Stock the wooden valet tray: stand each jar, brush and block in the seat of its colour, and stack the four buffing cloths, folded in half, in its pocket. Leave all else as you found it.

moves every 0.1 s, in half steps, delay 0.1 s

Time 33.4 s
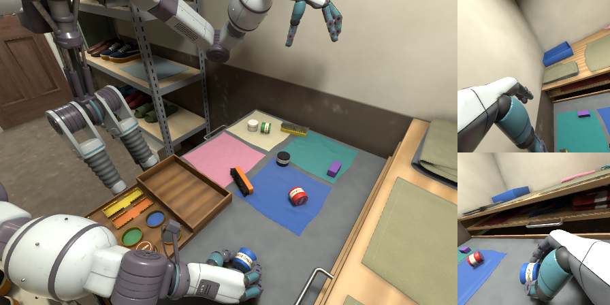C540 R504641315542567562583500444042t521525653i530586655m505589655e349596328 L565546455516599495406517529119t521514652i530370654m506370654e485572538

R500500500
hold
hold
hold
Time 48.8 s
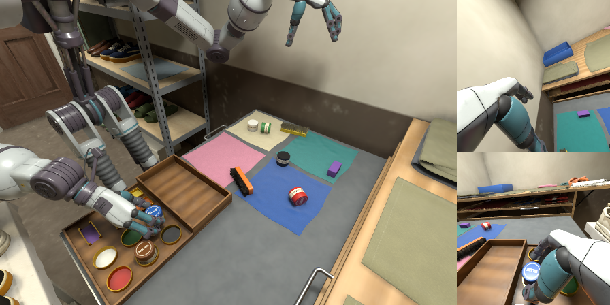C540 R437639351546580539564500423062t522516653i530599655m505599654e281584366 L565546455516599495406517529119t521514652i530370654m506370654e485572538

R500456500
R503436500
R527430503500492500500
R556440507502484499500
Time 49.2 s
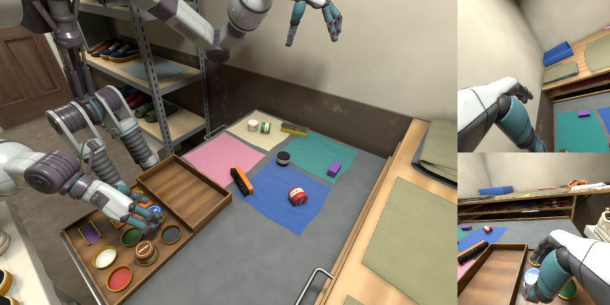C540 R437631351546580539564500423062t522516653i530599655m505599654e280583365 L565546455516599495406517529119t521514652i530370654m506370654e485572538

R586462508503476498500
R602482509505470497500
R610496511505468497500
R610498511503466498500
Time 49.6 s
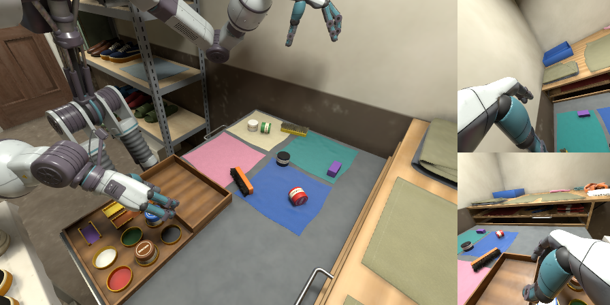C540 R452622353541579546575500434062t522516653i530599655m505599654e294587347 L565546455516599495406517529119t521514652i530370654m506370654e485572538

R610498514503466498500
R611498513505468497500
R611500513505468497500
R613498511505468497500
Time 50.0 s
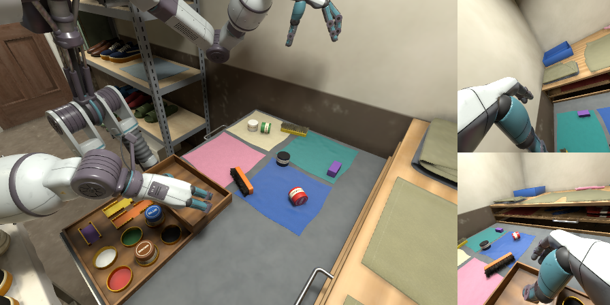C540 R473622356530577556588500452062t522516653i530599655m505599654e319589329 L565546455516599495406517529119t521514652i530370654m506370654e485572538

R613498511506468498500
R612500514506468498500
R612498514506468498500
R614498516506470498500
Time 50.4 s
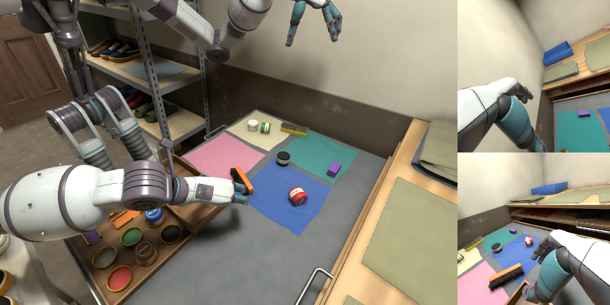C540 R495622359517575564596500474062t521516653i530599655m505599654e346589319 L565546455516599495406517529119t521514652i530370654m506370654e485572538

R615498515504470499500
R614500516504468499500
R614498513503468498500
R612502514504470499500
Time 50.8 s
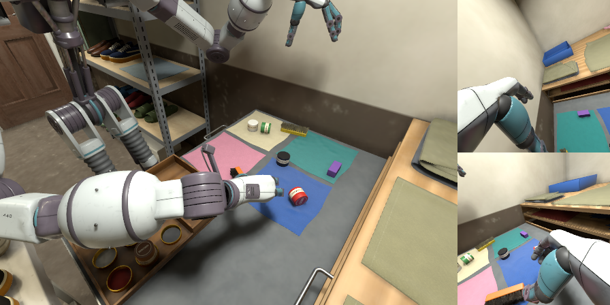C540 R517622363503572569600501496062t521516653i530599655m505599654e375588319 L565546455516599495406517529119t521514652i530370654m506370654e485572538

R612508514504472499500
R611516513504472499500
R599524509503476500500
R584530505503482500500
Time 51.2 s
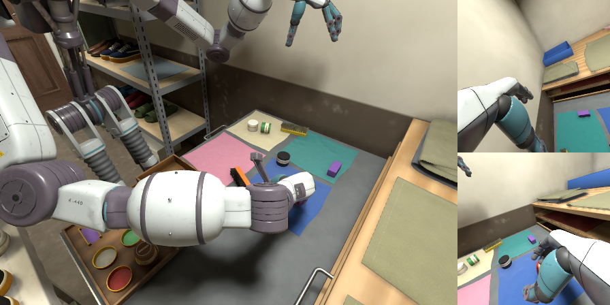C540 R539623366488569571599500517062t521516653i530599655m505599654e407582328 L565546455516599495406517529119t521514652i530370654m506370654e485572538

R560530502501490502500
R538522502500494500500
R519510499
hold
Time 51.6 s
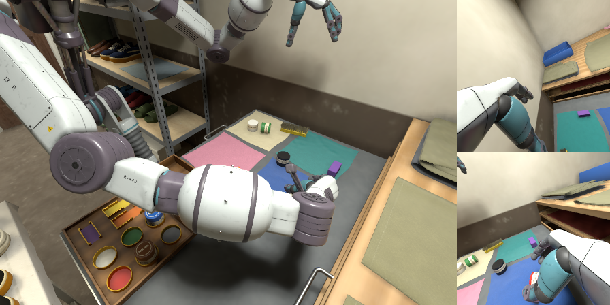C540 R552628367480567571596500527062t522516653i530599655m505599654e429572337 L565546455516599495406517529119t521514652i530370654m506370654e485572538

hold
hold
R500502500
R500502500500500500500
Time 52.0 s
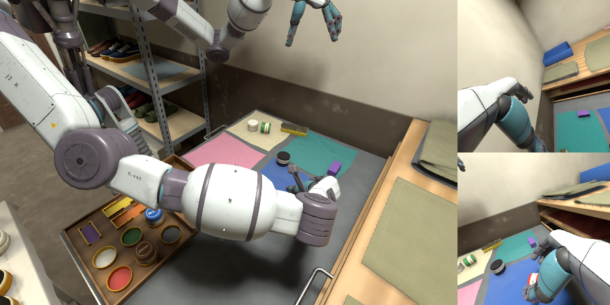C540 R552629367480568570596500527062t522516653i530599655m505599654e430572338 L565546455516599495406517529119t521514652i530370654m506370654e485572538

Rt500499500i500501500m500501500
R500502500t500496500i500505500m500504500
R500504500
R500512500
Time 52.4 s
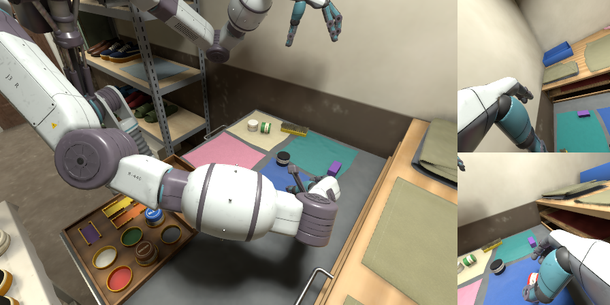C540 R552629367480568570596500527065t521515653i530600655m505601654e430572338 L565546455516599495406517529119t521514652i530370654m506370654e485572538

R500520500
R500526500
R500530500500498500500
R500534500
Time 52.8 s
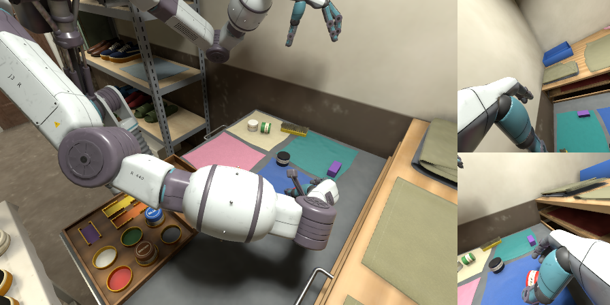C540 R552632367480568571596500527070t521513653i530604655m505603654e432572340 L565546455516599495406517529119t521514652i530370654m506370654e485572538

R502534499
R500532500
R500526500
R500520500
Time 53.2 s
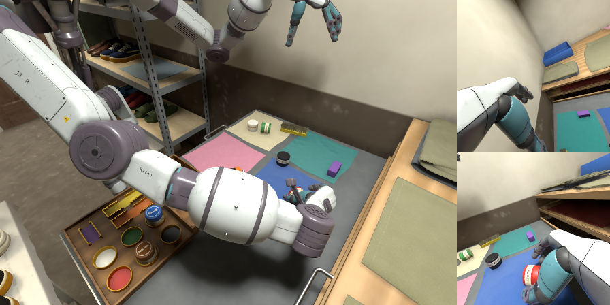C540 R553639367479568571596500528070t521513653i530604655m505603654e436570343 L565546455516599495406517529119t521514652i530370654m506370654e485572538

R503510500
R502504499
hold
hold
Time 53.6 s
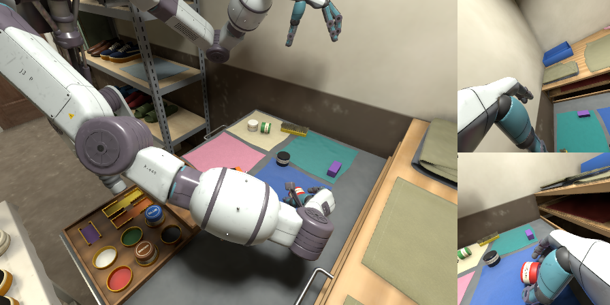C540 R553642367479568570596500528070t521513653i530604655m505603654e438569345 L565546455516599495406517529119t521514652i530370654m506370654e485572538

hold
Rt500502500i499499500m500499500
Rt500506500i499495500m500496500
Ri500495500m500495500
Rt500505500i500495500m500495500
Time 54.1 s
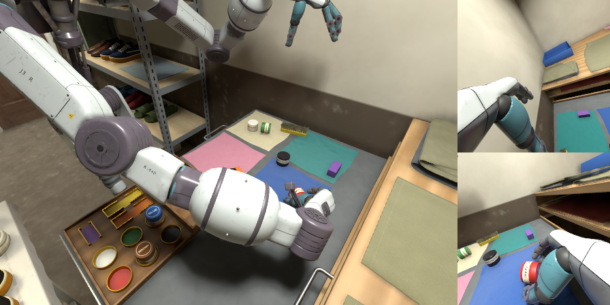C540 R553642367479568570596500528064t521516653i530601655m505601654e437569345 L565546455516599495406517529119t521514652i530370654m506370654e485572538

Rt500504500i500495500m500495500
Ri500495500m500495500
Rt500503500i500495500m500495500
Rt500504500i500495500m500495500
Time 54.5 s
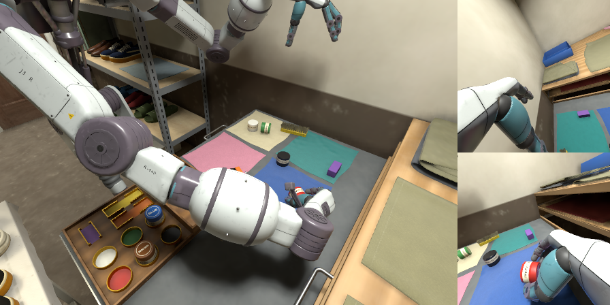C540 R553642367479568570596500528054t522521653i530595655m505595654e437569345 L565546455516599495406517529119t521514652i530370654m506370654e485572538

Rt500504500i500495500m500495500
Rt500504500i500495500m500495500
Rt500499500i500495500m500495500
Rt500502500i500499500m501500500
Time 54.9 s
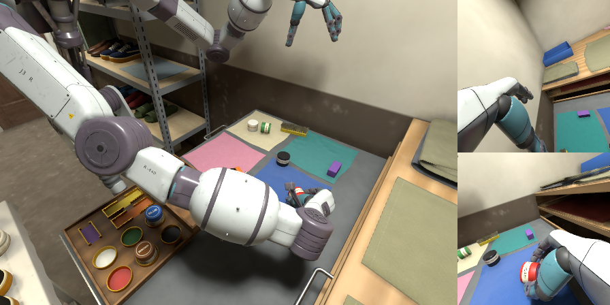C540 R553642367479568570596500528046t522523654i530589655m505589654e437569345 L565546455516599495406517529119t521514652i530370654m506370654e485572538

Rt500510498i500496499m500499499
Rt501518497i500493498m500498499
Rt501519496i500490497m500495498
Rt501518497i500488498m500493499
hold
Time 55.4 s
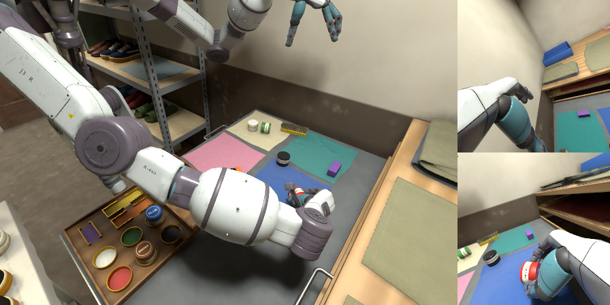C540 R553642367479568570596500528043t522526653i530589654m506590654e437569345 L565546455516599495406517529119t521514652i530370654m506370654e485572538

hold
Rm501493498
hold
R500496500
R498488501
R496470501
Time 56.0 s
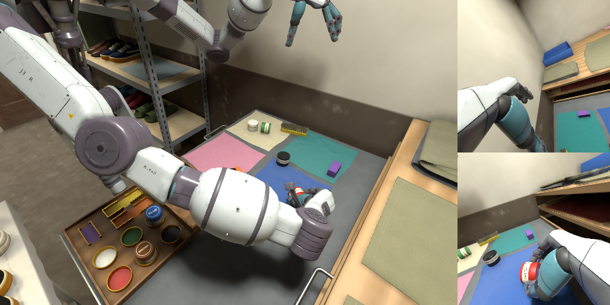C540 R553642367479568570596500528043t521525653i530588655m506589655e437569345 L565546455516599495406517529119t521514652i530370654m506370654e485572538

R492444503
R482428498497500500500e441522451
R462430490490504497500e415530435
R446440482485508496500e398532427
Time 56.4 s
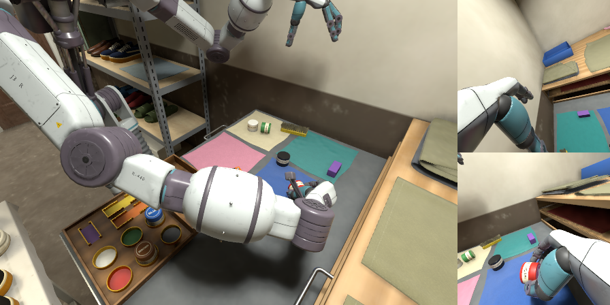C540 R551632367480569569596500528043t521525653i530588655m506589655e430573339 L565546455516599495406517529119t521514652i530370654m506370654e485572538

R426460474479512495500
R413476466474514494500
R404490460471516493500t503518496
R405492462468516493500
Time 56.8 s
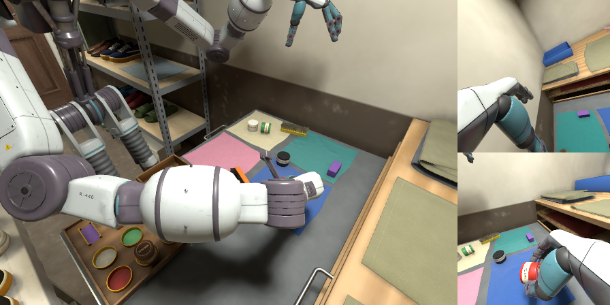C540 R538624361487580559598500521043t521525653i530588655m506589655e406579324 L565546455516599495406517529119t521514652i530370654m506370654e485572538

R405492462468518496500
R406492463466516497500
R406494463467516498500
R406496463467516498500
